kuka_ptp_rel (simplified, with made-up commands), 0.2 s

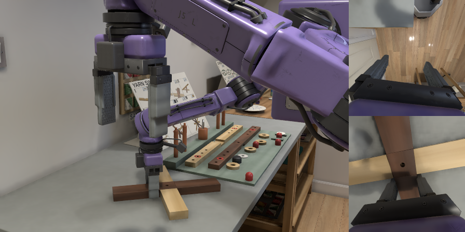R joints 50 -1 105 63 -101 -101 53, 479 60 15, 0 0 -100, -62 78 0, 50. L joints 116 120 92 127 25 159 -164, 260 500 354, 0 0 -100, -98 21 0, 94. Torso joints 825. Base. Camera -24 935 490, 43 -87 -24, -90 -44 0

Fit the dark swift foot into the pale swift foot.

R: PTP_REL {A1 -0.04, A2 0.12, A3 -0.11, A4 0.06, A5 -0.39, A6 0.41, A7 -0.17}
R: GRIP(64.5)
